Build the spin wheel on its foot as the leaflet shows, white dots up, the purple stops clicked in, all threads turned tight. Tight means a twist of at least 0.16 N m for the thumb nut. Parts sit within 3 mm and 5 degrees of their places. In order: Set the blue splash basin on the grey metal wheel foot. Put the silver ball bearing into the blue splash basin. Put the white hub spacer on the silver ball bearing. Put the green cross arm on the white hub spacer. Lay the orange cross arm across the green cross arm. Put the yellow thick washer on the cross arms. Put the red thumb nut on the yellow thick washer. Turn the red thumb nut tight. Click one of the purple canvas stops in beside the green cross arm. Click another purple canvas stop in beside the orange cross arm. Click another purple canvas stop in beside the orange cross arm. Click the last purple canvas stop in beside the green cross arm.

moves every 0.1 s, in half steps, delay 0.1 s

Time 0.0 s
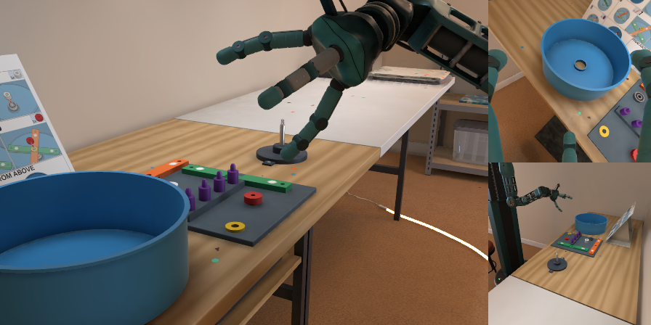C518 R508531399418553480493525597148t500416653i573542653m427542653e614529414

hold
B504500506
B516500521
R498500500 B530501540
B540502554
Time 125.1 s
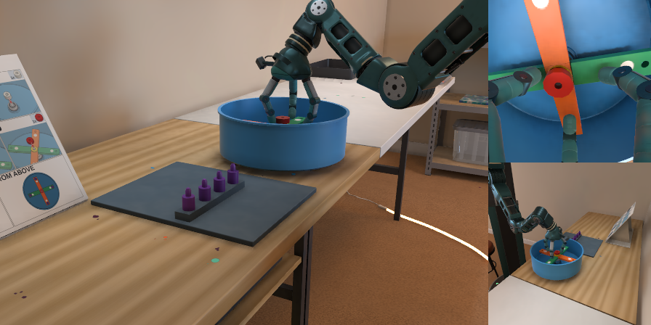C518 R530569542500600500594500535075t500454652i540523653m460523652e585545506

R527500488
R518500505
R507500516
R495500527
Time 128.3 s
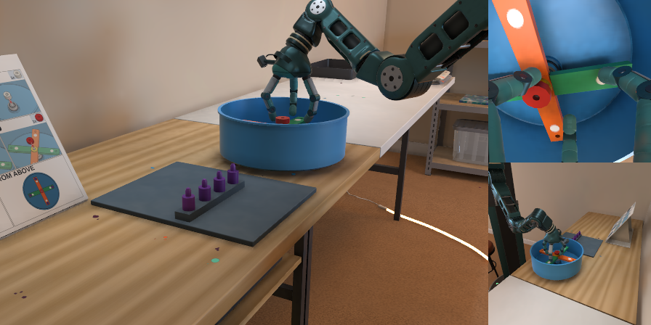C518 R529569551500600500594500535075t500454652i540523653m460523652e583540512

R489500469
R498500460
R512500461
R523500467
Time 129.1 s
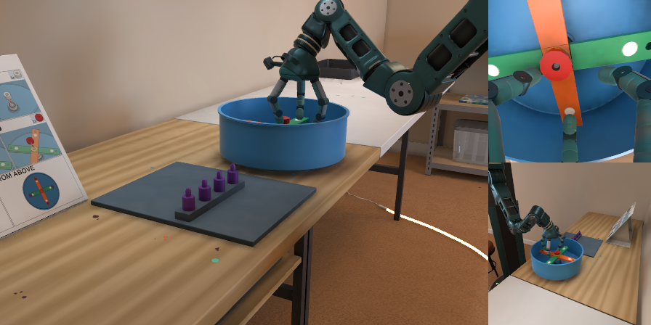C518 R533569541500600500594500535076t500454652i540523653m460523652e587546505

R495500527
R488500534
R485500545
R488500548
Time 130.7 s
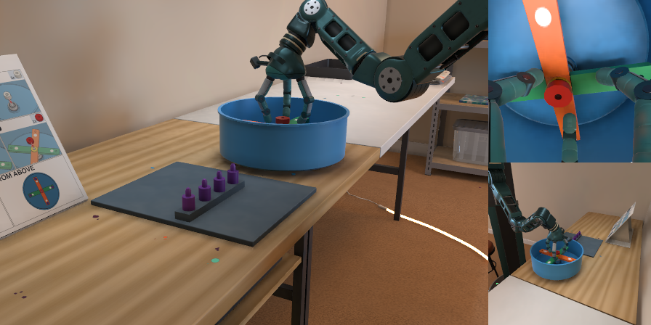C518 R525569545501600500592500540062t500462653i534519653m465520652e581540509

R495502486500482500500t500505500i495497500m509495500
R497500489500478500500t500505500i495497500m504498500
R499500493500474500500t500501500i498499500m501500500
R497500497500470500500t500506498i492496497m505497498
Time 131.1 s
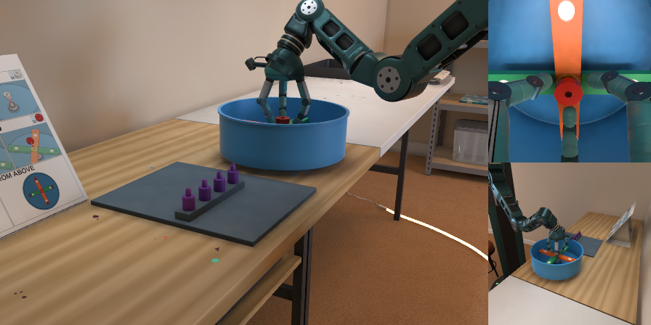C518 R524569543500600500584499554046t500469653i527515653m473516652e580540509

R499500499500466500500t500501500i499499500m502499500
R500500500500472500500t500503499i495497498m504498499
R501500501499480499500t500506498i492495497m508496497
Rt500499501i502501501m500500501
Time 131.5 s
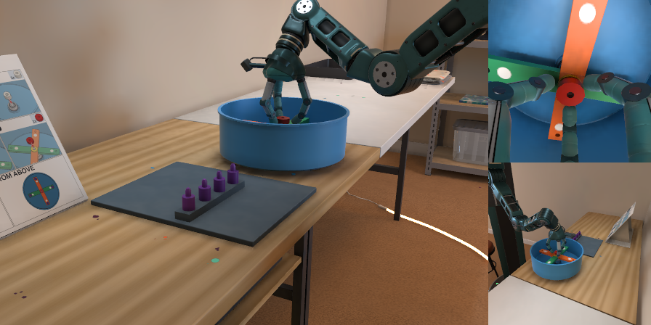C518 R524569543501600500572499570035t500473651i521512651m477513651e578537511

hold
Ri506503502
Ri503502500
Rt500503500i497498500m502499500
Rt500506500i495497500m505497500
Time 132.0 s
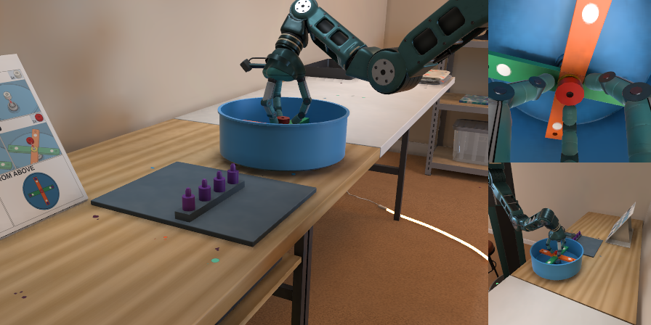C518 R524569543501600500571499570042t500471653i526515652m476514653e578537512

hold
Rt500506500i495497500m505497500
Rt500501500i495497500m505497500
Ri499500500m505497500
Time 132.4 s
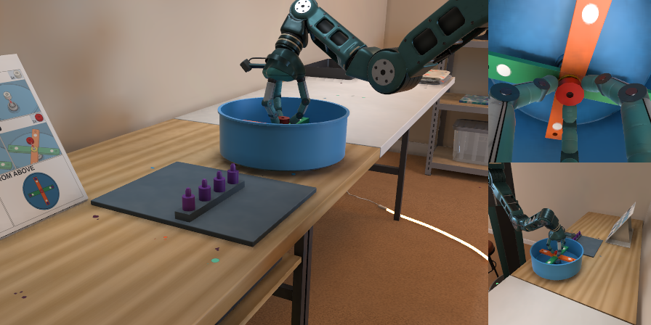C518 R524569543501600500571499570031t500476653i521512653m481511653e578537511

R500500500t500505498i495497498m504498498
Rt500512495i488493494m511494494
Rt500514494i485491492m513492492
Rt500513495
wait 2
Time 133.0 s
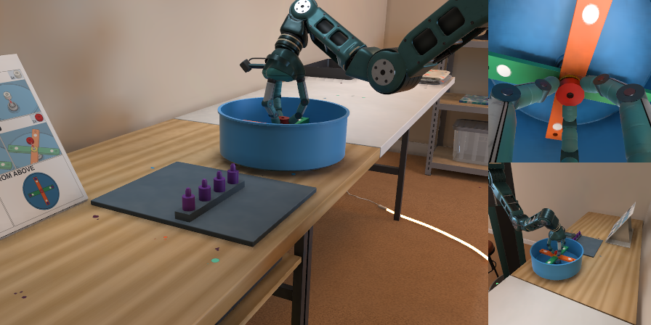C518 R524569543501600500571499570028t500478652i520511652m482510652e578537511

R500498500501514501500
R500498500501530501500
R501498499500538500500
R501498499500540500500t500513495i484491492m516491492
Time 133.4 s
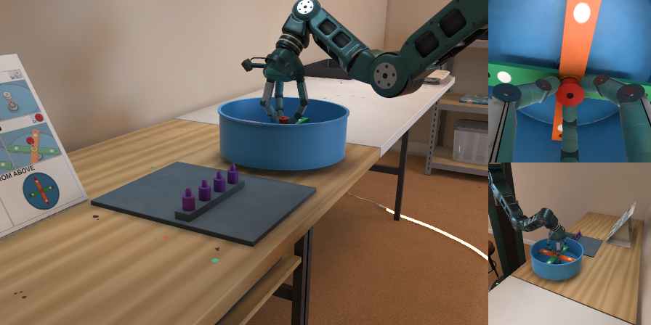C518 R524569543501600500582499557028t500478652i520511652m482511652e580539510

R501498499500540500500t500514494i482489491m517490491
R501498499500536500500t500516493i480488489m519489489
R501498499500522500500
hold
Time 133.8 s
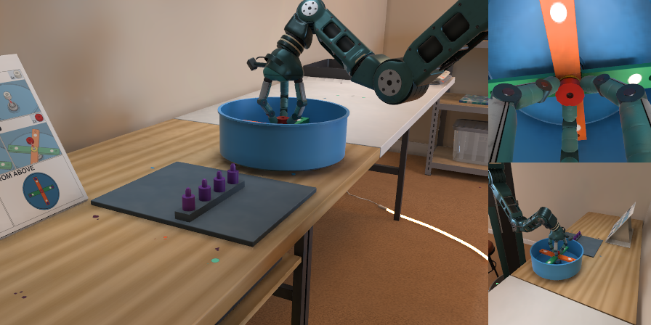C518 R524569543501600500593499537027t500478652i520511652m482510652e581541508

R501498499500504500500
hold
hold
R501498499500516500500
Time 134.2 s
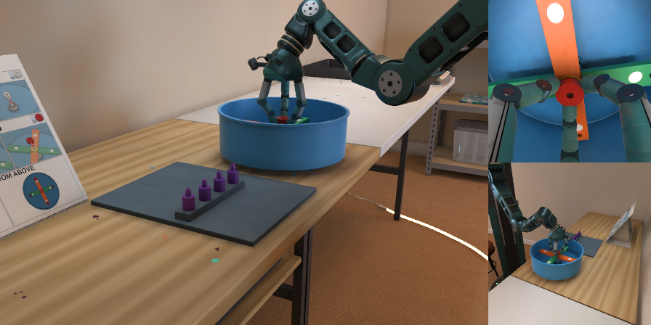C518 R524569543501600500593500536027t500478652i520511652m482510652e581542507

R501498499500532500500
R501498499501540501500
R501498499501540501500
R500498500500540500500
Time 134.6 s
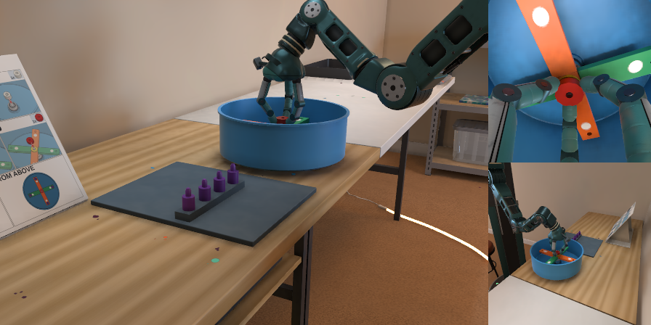C518 R524569543500600500599500513026t500478653i519511652m483510652e582544505

R499498501501538499500
R497498503501526499500i482489490m517490490
hold
R497498503
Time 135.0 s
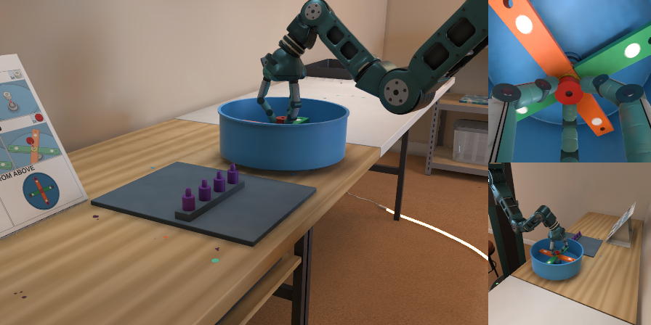C518 R524569543501600500600499496026t500477653i519511652m483510652e583545503

hold
Rt500513494i486492493m513492493
Rt500504498i495497498m505497498
Rt500499500i500500501m499500500
R500498503t500498500i501500500
Rt500498500i501501499m499500499
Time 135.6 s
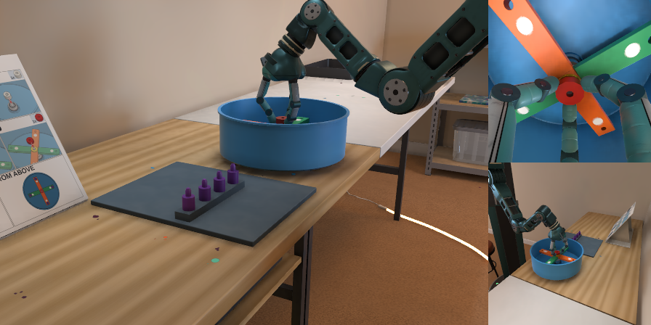C518 R524569543501600500600499495031t500476653i521512653m480511653e582545503

Rt500497500i502501499m499500499
Rt500495500i504502500m496502500
Rt500496500m495503500
hold
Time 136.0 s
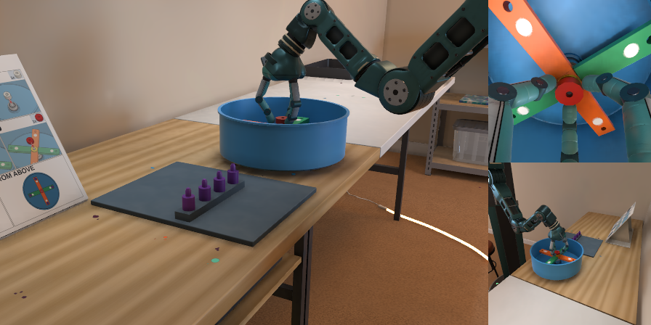C518 R524569543501600500600499495038t500471653i523514652m477513652e582545503

hold
hold
hold
R500494500
R499472499
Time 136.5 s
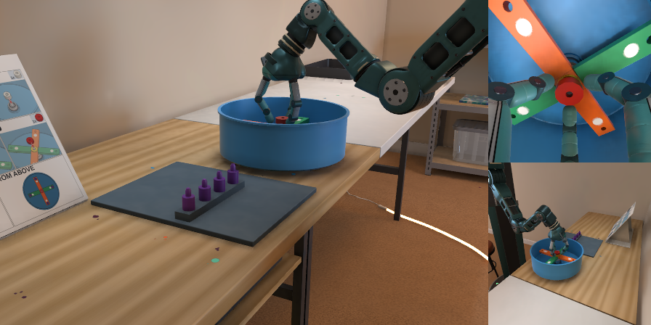C518 R524569543501600500600499495041t500471653i524514652m475515652e582545503

R495450491500498503500
R484442463504490510500
R472448433509484519500
R462460411512478524500
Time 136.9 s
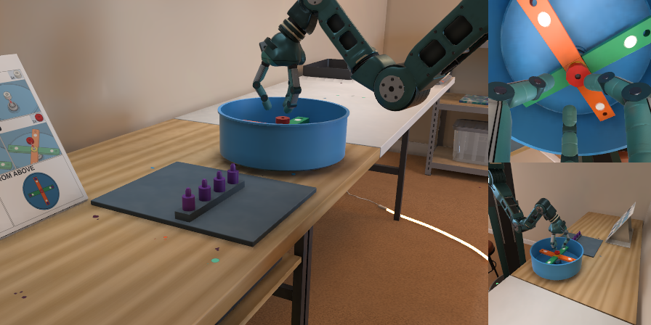C518 R520558536493600504600507501041t500471653i524514652m475515652e580545502

R458470404512476524500
R456476401511474523500
R454482403511474520500
R453490401508476517500
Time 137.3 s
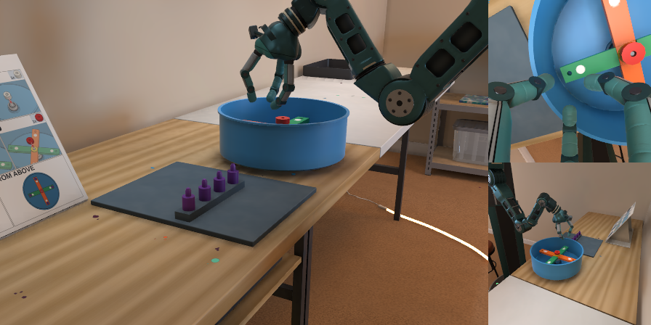C518 R510552516476596510595522520041t500471653i524514652m475515652e580549491

R454496400507476513500
R454502400504474510500
R453510401503474506500
R453520401501476499500
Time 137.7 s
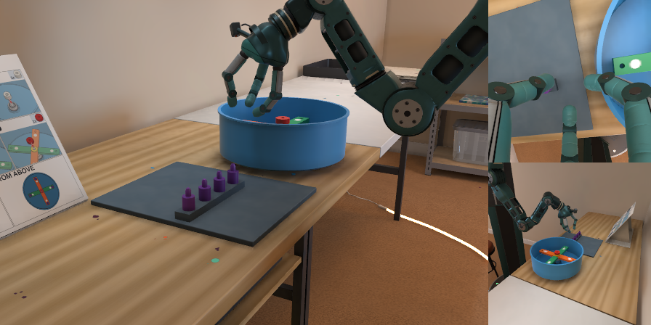C518 R500553495467594508588528538041t500471653i524514652m475515652e578551481

R453526404500478492500
R451532406499478487500
R453536407499478482500
R454540406499480479500
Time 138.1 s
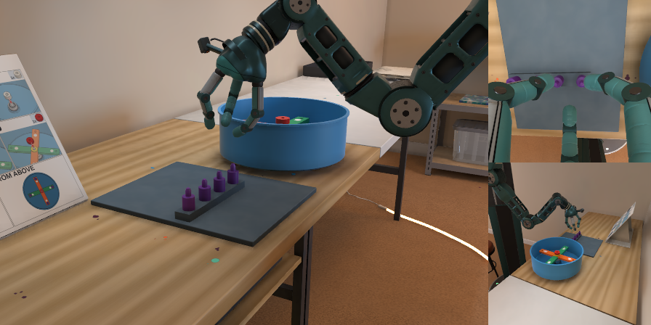C518 R490559474475597504583519552041t500471653i524514652m475515652e571547474

R454542408499480476500
R455546410499480476500
R455544416498482474500
R466536433496486479500
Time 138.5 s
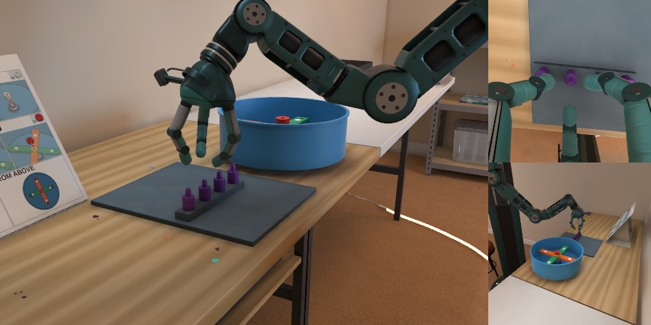C518 R481569455494600501577504563041t500471653i524514652m475515652e560537466

R476524454498490486500
R488514476
R496504493499498499500
hold
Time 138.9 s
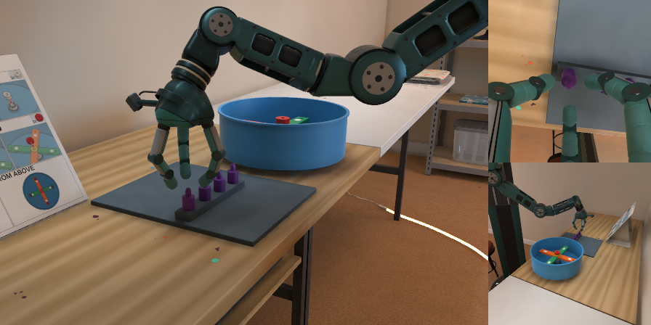C518 R478573448501600500574499567041t500471653i524514652m475515652e555532463

hold
R503520500t500504499i498499500m502499500
R504538499t500506499i496498500m504498500
R504542499t500505500
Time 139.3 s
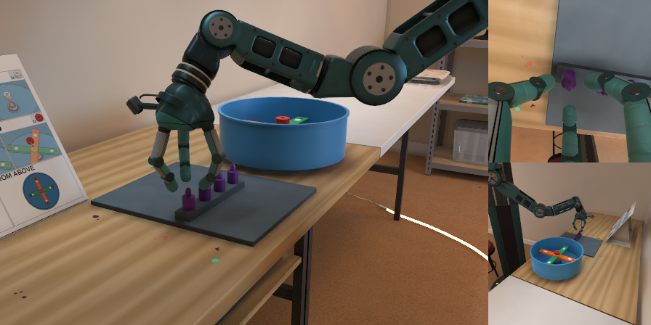C518 R479576448501600500574499567037t500474652i523513652m476514652e556533463

R503532500m504498500
R503518500t500503499i495497498m505497498
R500506500t500501500i499500500m501499500
hold
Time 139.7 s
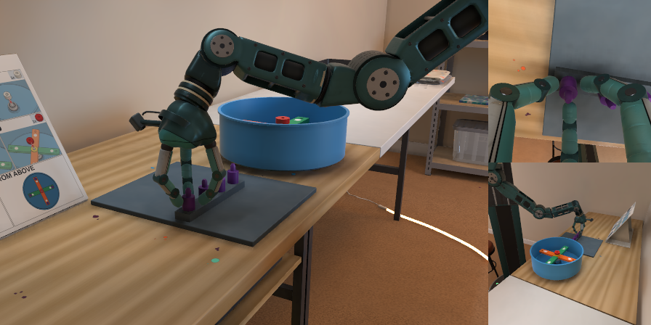C518 R479581448501600500574499567028t500478652i519511652m480511651e557534463

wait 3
Rt500505500i496498500m503498500
hold
Rt500505500i496498500m504498500
Rt500505500i496498500m504498500
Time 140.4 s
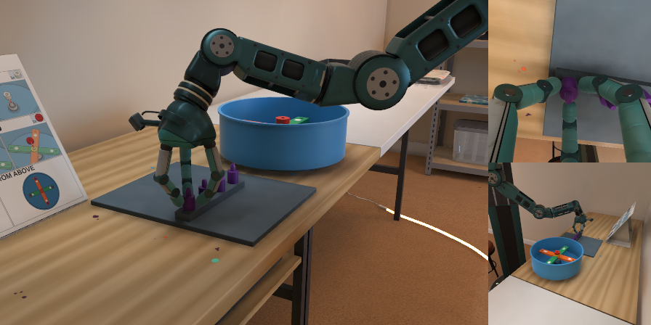C518 R479581448501600500574499567023t500481652i517510652m482510652e557534463

Rt500501500i496498500
Ri499500500m504498500
Rt500505498i495497498m504498498
Rt500512495i488493493m511493494
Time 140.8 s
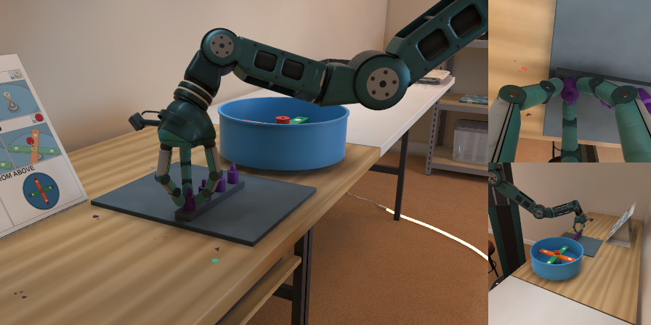C518 R479581448501600500574500567020t500482653i516509653m485509653e556534463

Rt500517492i481489488m517490489
Rt500513494i484491491m514492492
hold
Ri485491492
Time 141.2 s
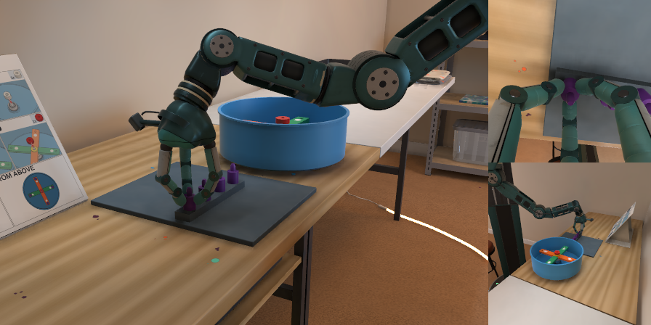C518 R479581448501600500574500567017t500484652i514508652m485508652e557534463

hold
hold
R503476503501500501500
R505450509501502504500
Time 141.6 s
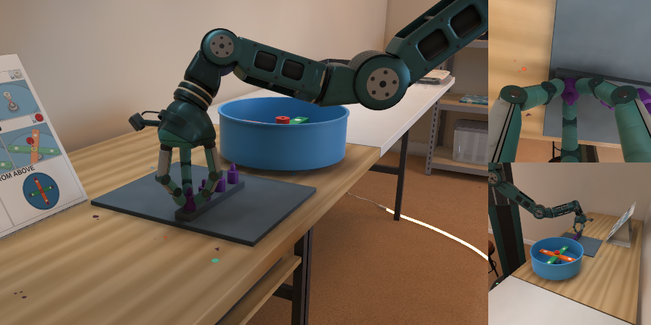C518 R479581448501600500574499567017t500484652i515508652m485508652e557534463

R516432531501508513500
R528426556499512523500t500513494i484490491m514491492
R535424572498514527500t500515492i482489489m517490490
R535426574498514527500t500516491i480488487m519489488
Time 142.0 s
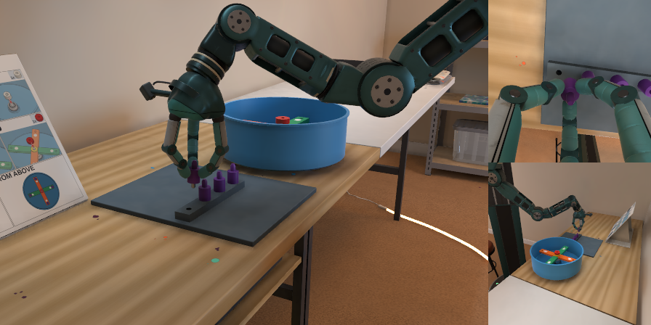C518 R482566456488599500578509563016t500484652i514508652m485508652e563541468

R536432579501516524500t500517491i479488487
R539440582500518520500m519488488
R540452589500520514500
R543466594498520507500
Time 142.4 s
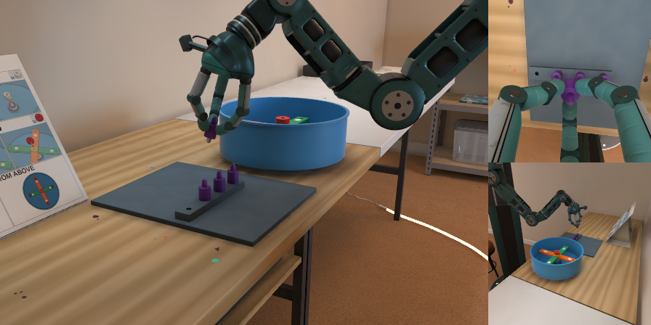C518 R490552473472596502582523553016t500485652i514508652m485508652e570546475

R543482600499522496500
R544494601496524487500
R541498601496524482500
R542500599495524477500t500512495i486491492m513492493
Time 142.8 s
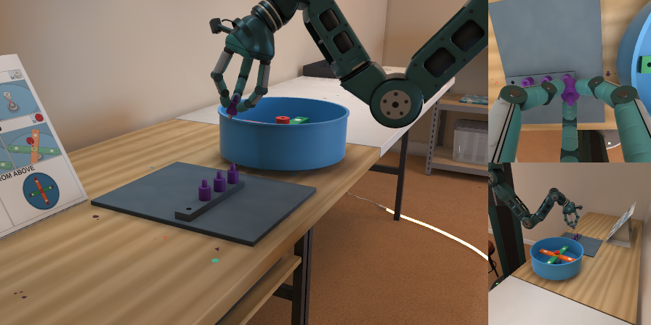C518 R499549494475597504590521538016t500485652i514508652m485508652e571545485

R539500596494524473500t500513493i484490490m515491491
R538508589492524472500t500513494i485491491m515491492
R531534576495520474500i485490491m514491492
R525558561496516479500t500512494i486491492m513492492
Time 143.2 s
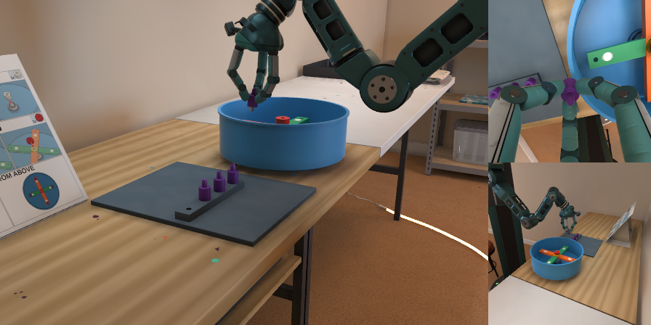C518 R508550513495600502598505521016t500484652i514508652m485508652e570540495

R515564536499508487500t500513494i485490491m515491492
R507552513t500515493i483489490m517490490
R501530501t500516492i481488488m519489489
Rt500512494i486491492m514492492
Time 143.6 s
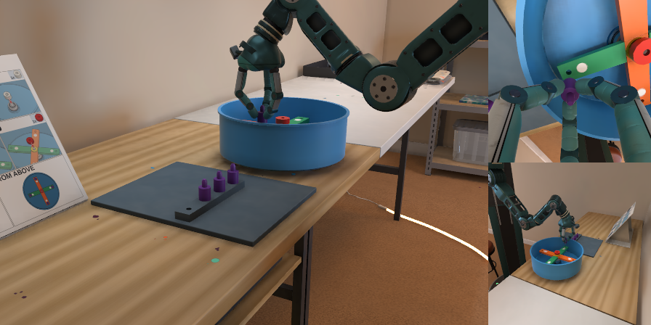C518 R511562520503600500599497516016t500485652i514508652m485508652e573543495

R500500500500502500500i486491492
Ri486491492
R500500500500500500500i486491492
hold
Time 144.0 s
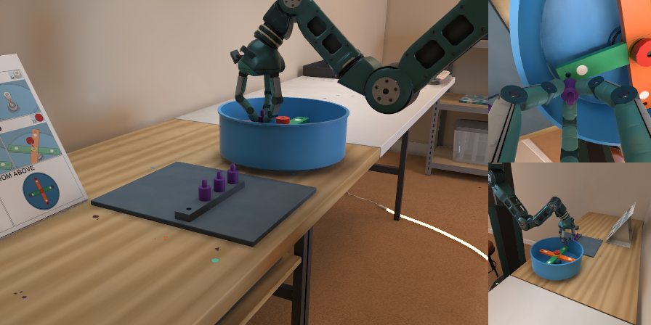C518 R511563520503600501599497516016t500484652i514508652m485508652e573543495

R500504500500500503500
R499510501
R499514501500500503500
R499514501500498503500
R499516501
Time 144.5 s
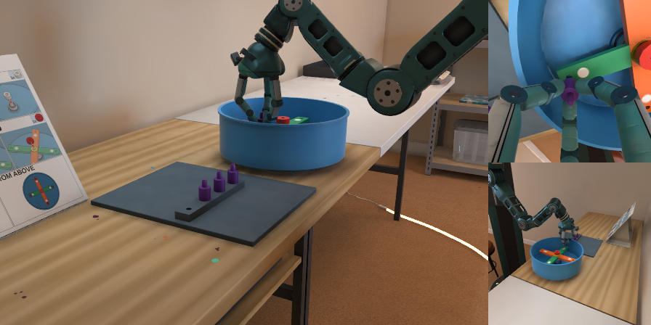C518 R510565520501600501599499516016t500484652i514508652m485508652e575544494

R500520500
R501520501
R501520501
R501520501
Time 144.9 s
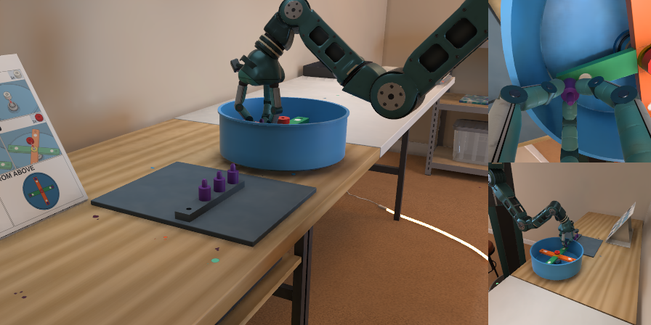C518 R510569520500600500599499516016t500484652i514508652m485508652e576546494

R501520501
R501522501t500514493i484490491m516490491
R503526503t500515492i482489489m518489489
R503524503t500517491i480488488m519488488
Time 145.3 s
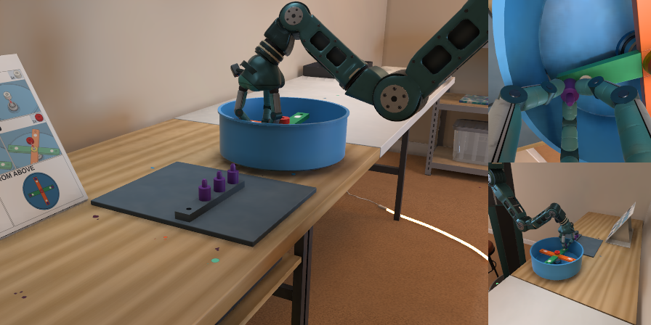C518 R510571520499600501599500516016t500484652i514508652m485508651e577546493

R503524503
hold
hold
R504510502
R504500502
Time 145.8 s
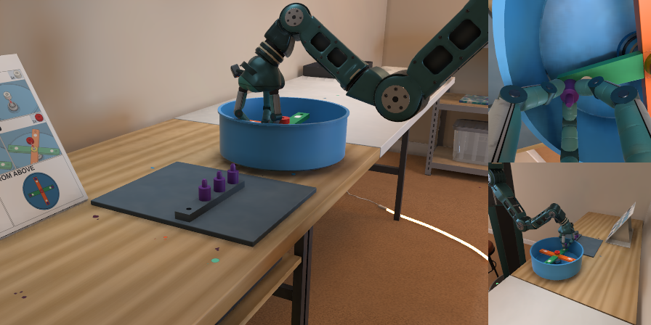C518 R510571520499600501599501516016t500485652i514508651m485508651e577546493

R501492501
R501484501
R503486500
hold
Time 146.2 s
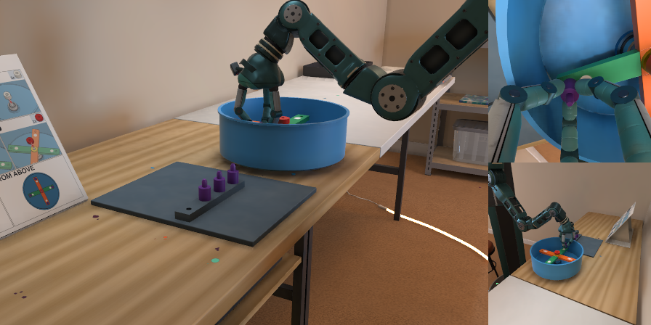C518 R510569520500600501599499516016t500485652i514508652m485508651e576546494

Rt500514493i482490489m517490491
Rt500512495i485491492m514492493
Rt500509496i488493494m511494495
R500498500t500503498i496498498m504498498
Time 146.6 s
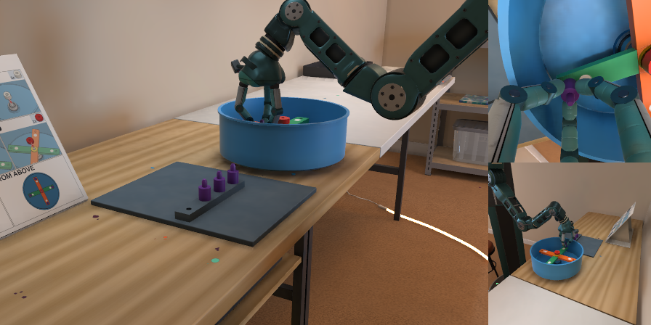C518 R511569520500600500599500516017t500484652i514508652m485509652e576545494

Rt500500499i500500499m500500499
Rt500499500i501500500m499500500
Rt500499500i501501500m499501500
Rt500498500i502501500m498501500
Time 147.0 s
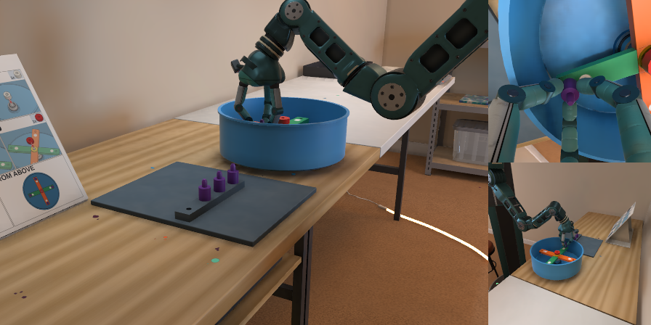C518 R511568520500600500599499516021t500482652i516509652m483510652e576545494

Rt500496500i503502500m497502500
hold
Rt500497500
Rt500498500
Ri501501500
